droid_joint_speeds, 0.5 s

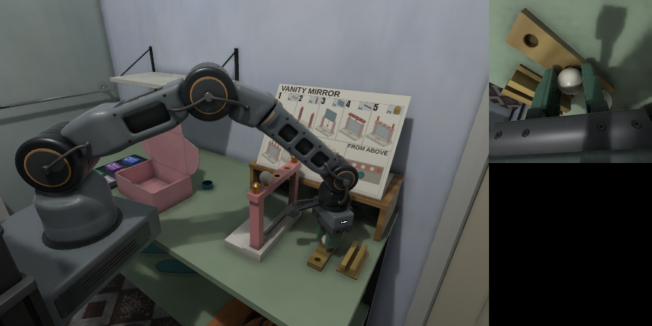R joints 61 62 69 0 49 -10, 340 -497 42, 0 0 -100, 78 63 0, 29. Torso joints 525. Base. Camera -261 -525 523, 83 36 -42, 39 -92 -1

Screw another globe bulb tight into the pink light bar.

[-0.01, -0.19, 0.10, 0.00, 0.09, -0.08, 0.71, 0.000, 0.000, 0.000, 0.000]
